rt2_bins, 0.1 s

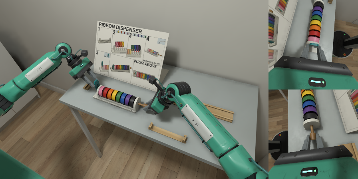R 597 -38 41, 0 64 -77, 100 0 1, 21. L 596 254 90, 0 -60 -80, -100 0 0, 29. Base. Camera 150 -261 695, 58 37 -73, 45 -89 -9

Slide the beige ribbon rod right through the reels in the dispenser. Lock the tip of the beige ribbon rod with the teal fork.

0 128 128 128 128 128 128 231 128 128 128 128 128 128 208 128 128 128
